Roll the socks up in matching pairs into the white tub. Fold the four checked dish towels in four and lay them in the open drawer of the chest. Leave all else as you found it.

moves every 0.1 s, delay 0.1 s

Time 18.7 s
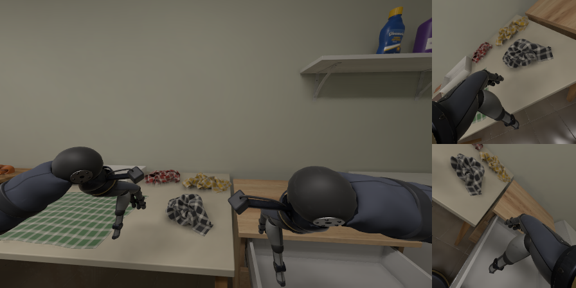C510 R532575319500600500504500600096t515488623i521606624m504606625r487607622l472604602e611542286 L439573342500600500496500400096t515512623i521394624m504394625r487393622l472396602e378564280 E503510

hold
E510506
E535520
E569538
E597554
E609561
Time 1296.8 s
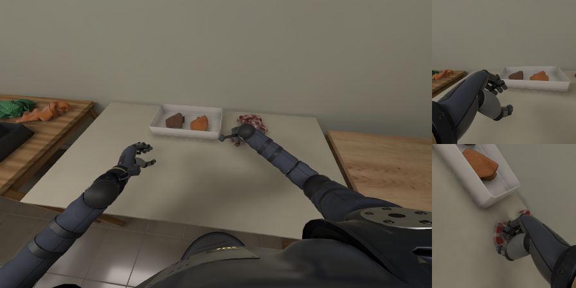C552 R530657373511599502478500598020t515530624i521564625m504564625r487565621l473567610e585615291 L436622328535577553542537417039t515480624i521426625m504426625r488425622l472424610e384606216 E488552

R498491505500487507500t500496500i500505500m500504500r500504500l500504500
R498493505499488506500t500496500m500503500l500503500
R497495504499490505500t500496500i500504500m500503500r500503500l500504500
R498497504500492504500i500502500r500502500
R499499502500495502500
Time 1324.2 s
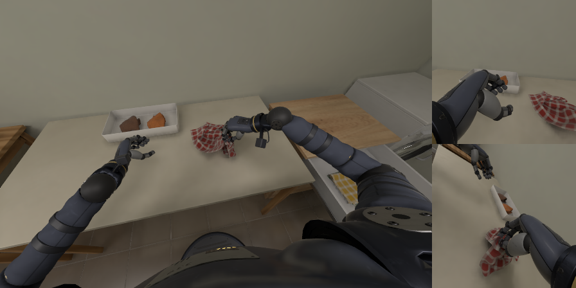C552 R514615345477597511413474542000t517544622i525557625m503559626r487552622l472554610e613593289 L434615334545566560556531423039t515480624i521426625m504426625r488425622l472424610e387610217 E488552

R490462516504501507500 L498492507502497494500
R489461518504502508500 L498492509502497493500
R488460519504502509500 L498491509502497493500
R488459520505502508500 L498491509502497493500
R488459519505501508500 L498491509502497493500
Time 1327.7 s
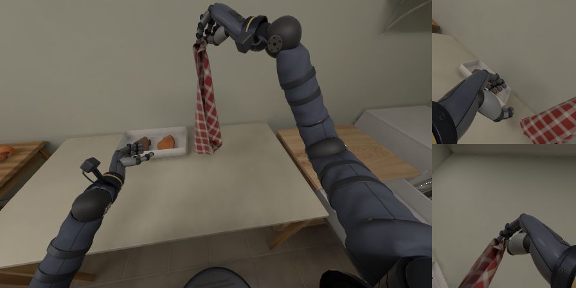C541 R494520374436556553457417536000t509551619i523549623m503562628r487550622l473552610e580575316 L439597341562524575577500436050t515485624i521421625m504421625r487420622l473418610e402626224 E493540

E527439
hold
hold
hold
hold
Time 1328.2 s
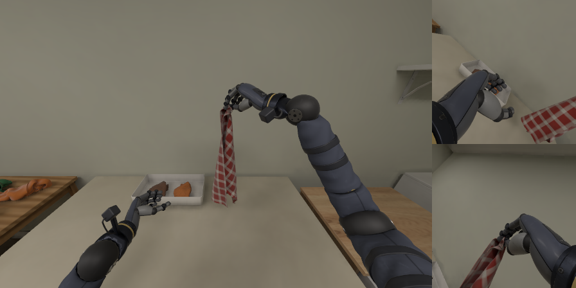C525 R512526372443556560461417540000t509551619i523549623m503562628r487550622l473552610e590581305 L452604346570524567569500428050t515485624i521421625m504421625r487420622l473418610e402633234 E500525

hold
hold
hold
hold
hold
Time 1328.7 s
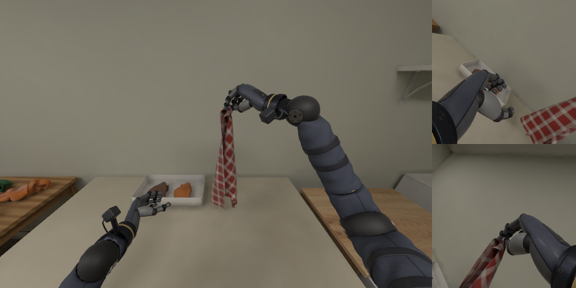C525 R512526372443556560461417540000t509551619i523549623m503562628r487550622l473552610e590581305 L452604346570524567569500428050t515485624i521421625m504421625r487420622l473418610e402633234 E500525

hold
hold
hold
hold
hold
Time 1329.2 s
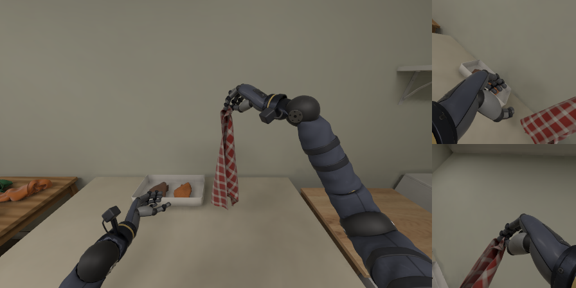C525 R512526372443556560461417540000t509551619i523549623m503562628r487550622l473552610e590581305 L452604346570524567569500428050t515485624i521421625m504421625r487420622l473418610e402633234 E500525

hold
hold
hold
hold
hold
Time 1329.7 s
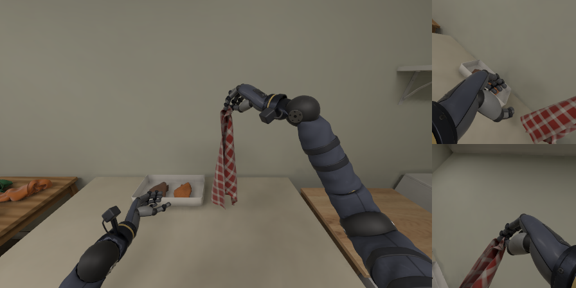C525 R512526372443556560461417540000t509551619i523549623m503562628r487550622l473552610e590581305 L452604346570524567569500428050t515485624i521421625m504421625r487420622l473418610e402633234 E500525

hold
hold
hold
hold
hold
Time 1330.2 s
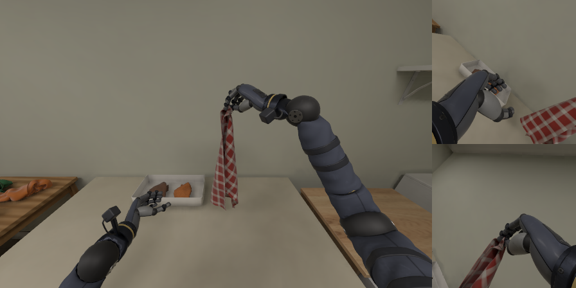C525 R512526372443556560461417540000t509551619i523549623m503562628r487550622l473552610e590581305 L452604346570524567569500428050t515485624i521421625m504421625r487420622l473418610e402633234 E500525

hold
hold
hold
hold
hold
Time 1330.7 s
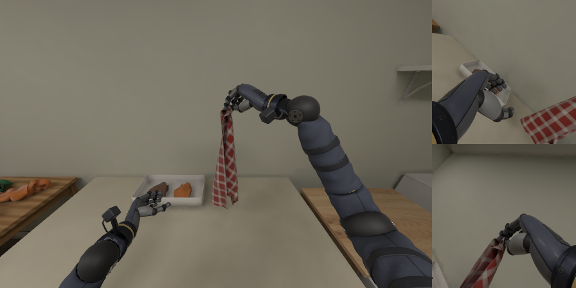C525 R512526372443556560461417540000t509551619i523549623m503562628r487550622l473552610e590581305 L452604346570524567569500428050t515485624i521421625m504421625r487420622l473418610e402633234 E500525

hold
hold
hold
hold
hold
